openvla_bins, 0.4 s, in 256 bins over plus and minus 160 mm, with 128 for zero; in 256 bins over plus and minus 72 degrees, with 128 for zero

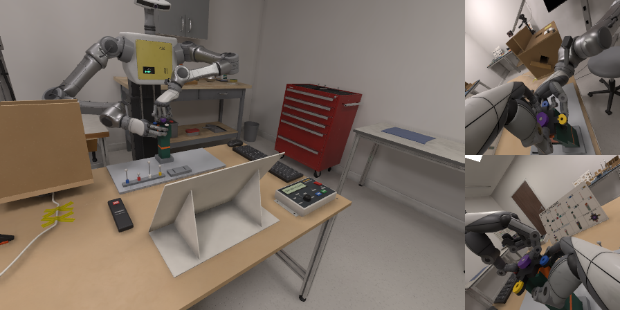R -339 -123 1099, 73 11 68, 60 39 -70, 39, tips 14 22 134, 26 77 136, 7 77 135, -11 47 60. L -331 -165 1086, -9 90 44, 48 -34 80, 17, tips 16 -27 122, 18 -74 123, 7 -47 73, -11 -45 65. Base. Camera 557, 10 -90 -42

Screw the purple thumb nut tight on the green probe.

128 128 128 128 128 128 59 128 128 128 128 128 128 128 128 128 128 128 128 128 127 127 136 52 93 42 128 128 128 128 128 128 128 129 132 128 130 131 128 128 128
